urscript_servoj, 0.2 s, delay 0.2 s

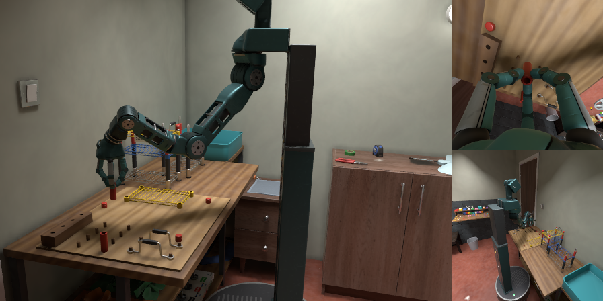R joints -40 39 85 -30 -96 -139, 518 296 160, -1 0 -100, -98 20 1, 15, tips 0 -16 152, 13 7 152, -14 8 151. Torso joints 661. Base. Camera 4 1511 603, 10 -96 -24, -99 -11 2
servoj([-0.7008, 0.6884, 1.4801, -0.5307, -1.6755, -2.4324])
rq_move(230)
set_thumb([0.000, -0.016, 0.152])
set_index([0.013, 0.007, 0.152])
set_middle([-0.014, 0.008, 0.151])
set_torso([0.661])
set_base([0.000, 0.000, 0.0000])

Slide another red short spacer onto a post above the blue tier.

servoj([-0.6992, 0.6874, 1.4821, -0.5314, -1.6754, -2.4296])
rq_move(254)
set_thumb([0.000, -0.005, 0.147])
set_index([0.001, -0.002, 0.145])
set_middle([-0.004, 0.000, 0.145])
set_base([-0.073, 0.006, -0.1631])
